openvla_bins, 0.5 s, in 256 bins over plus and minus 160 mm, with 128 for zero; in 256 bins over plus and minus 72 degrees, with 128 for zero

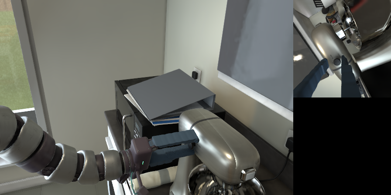R 129 156 734, 94 -12 31, -13 72 68, 52. Camera 1659, 1 -90 -44

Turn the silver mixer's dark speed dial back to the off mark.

118 131 127 127 127 129 133
